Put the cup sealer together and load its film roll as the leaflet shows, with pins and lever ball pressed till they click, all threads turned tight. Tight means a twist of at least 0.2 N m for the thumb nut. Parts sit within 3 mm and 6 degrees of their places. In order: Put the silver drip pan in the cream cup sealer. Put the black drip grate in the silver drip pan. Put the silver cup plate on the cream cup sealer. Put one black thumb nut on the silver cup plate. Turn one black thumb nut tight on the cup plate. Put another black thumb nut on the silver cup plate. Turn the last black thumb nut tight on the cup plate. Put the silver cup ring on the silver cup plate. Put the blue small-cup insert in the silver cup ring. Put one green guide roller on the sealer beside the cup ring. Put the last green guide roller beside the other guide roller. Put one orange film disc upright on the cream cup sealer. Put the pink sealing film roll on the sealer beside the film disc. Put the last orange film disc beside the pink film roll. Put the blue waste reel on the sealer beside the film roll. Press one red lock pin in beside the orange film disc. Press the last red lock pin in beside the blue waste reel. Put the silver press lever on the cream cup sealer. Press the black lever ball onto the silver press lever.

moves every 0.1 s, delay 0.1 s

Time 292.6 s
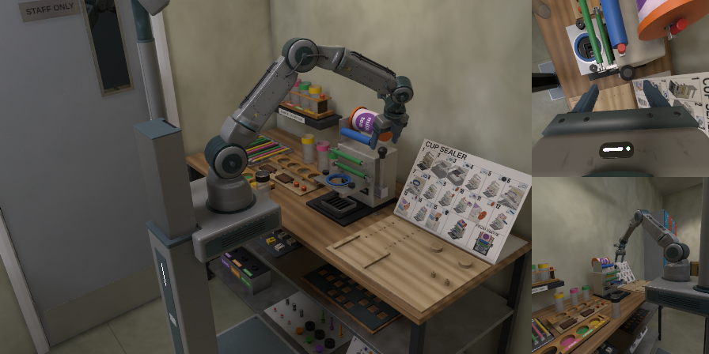C527 R589676658486594531590499543085e518586630

R483479457e481483485
R487485469
R491490481
R496495490
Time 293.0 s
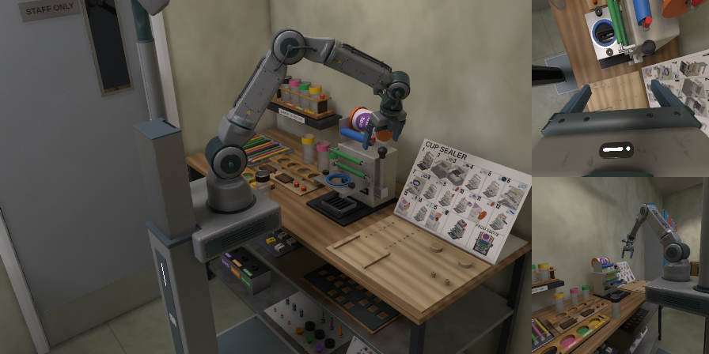C527 R582667640487594531590498543109e510578622

hold
hold
hold
hold
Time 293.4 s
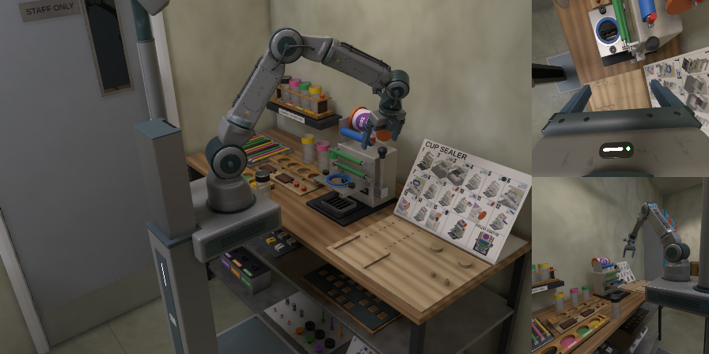C527 R581666638486594531590499543109e508577621

hold
hold
hold
hold
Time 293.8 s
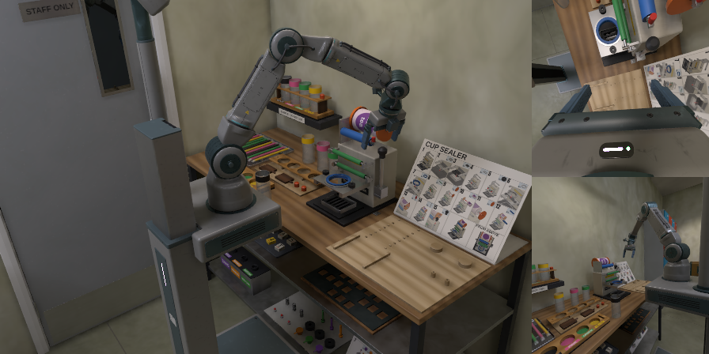C527 R581666638486594531590499543109e509577621

hold
hold
hold
hold
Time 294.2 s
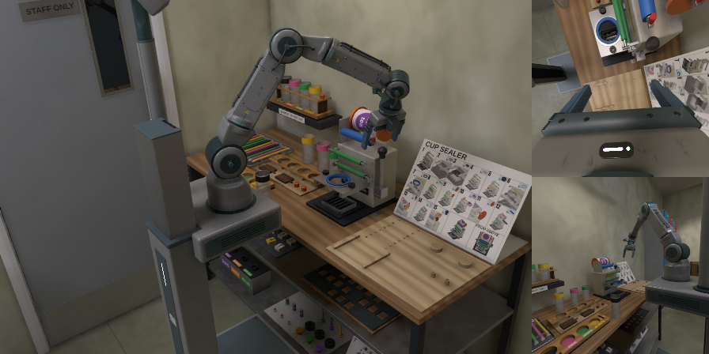C527 R581666638486594531590499543109e509577621

done
